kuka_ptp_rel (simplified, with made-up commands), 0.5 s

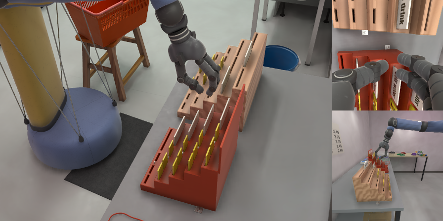R joints 110 68 -111 88 -69 -3 120, 833 -665 210, 36 -7 -93, 92 -17 36, 14, tips 0 -10 176, 15 26 179, -15 26 178. Torso joints 730. Base. Camera 938 -1644 1054, -16 71 -69, 98 18 -4

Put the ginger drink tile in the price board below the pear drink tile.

PTP_REL {A1 -0.38, A2 -9.13, A3 1.40, A4 -0.17, A5 -1.67, A6 -0.10, A7 8.97}
SET_torso({t1 1.0})
